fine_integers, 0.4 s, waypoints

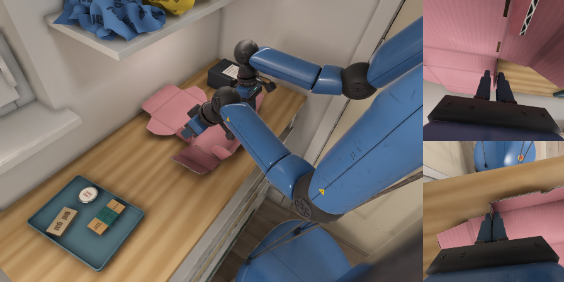R 479 -64 47, -24 -4 -97, -20 98 0, 7. L 554 158 52, 54 11 -83, -19 98 0, 17. Base. Camera 93 560 674, 45 -51 -73, -70 -71 6
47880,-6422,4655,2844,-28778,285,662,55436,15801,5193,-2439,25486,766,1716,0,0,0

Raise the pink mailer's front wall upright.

48021,-6399,4236,2743,-28836,342,0,54886,15304,8665,-1494,27816,473,3636,-5,-10,-2
